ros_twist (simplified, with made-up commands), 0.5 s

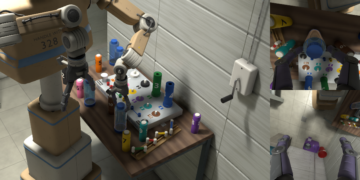R 367 -181 546, 0 0 -100, 0 100 0, 126, tips 0 -74 146, 0 74 147. L 225 237 161, -1 0 -100, -99 16 1, 62, tips 0 40 146, 0 -39 146. Base. Camera 1145 -931 1410, -46 64 -61, 79 61 4

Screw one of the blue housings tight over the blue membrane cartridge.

right_twist: {linear: {x: 0.000, y: 0.000, z: 0.000}, angular: {x: 0.00, y: 0.00, z: 0.00}}
right_gripper: {position: 0.126}
right_thumb: {thumb_x: 0.000, thumb_y: 0.000, thumb_z: 0.000}
right_index: {index_x: 0.000, index_y: 0.000, index_z: 0.000}
left_twist: {linear: {x: -0.001, y: 0.001, z: -0.026}, angular: {x: 0.00, y: 0.00, z: 0.00}}
left_gripper: {position: 0.041}
left_thumb: {thumb_x: 0.000, thumb_y: -0.041, thumb_z: -0.008}
left_index: {index_x: 0.000, index_y: 0.056, index_z: -0.015}
cmd_vel: {linear: {x: 0.000, y: 0.000}, angular: {z: 0.000}}
